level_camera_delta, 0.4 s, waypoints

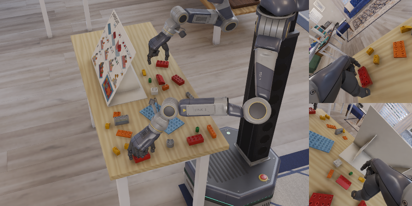R -5 998 1462, 0 100 0, -93 0 -36, 48, tips 15 4 124, 15 90 125, 6 44 74, -10 40 66, -21 39 60. L -74 1083 946, 0 100 0, 91 0 41, 51, tips 15 -1 125, 15 -92 126, 6 -44 74, -10 -40 66, -22 -39 60. Base. Camera 1111, -1 66 75, 100 2 0

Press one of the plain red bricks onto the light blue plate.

R500500500500500500499t500500500m500500500l501500500 L500505500500500500501t500500500i500500500m500500501r500500500l500500501 B500500500
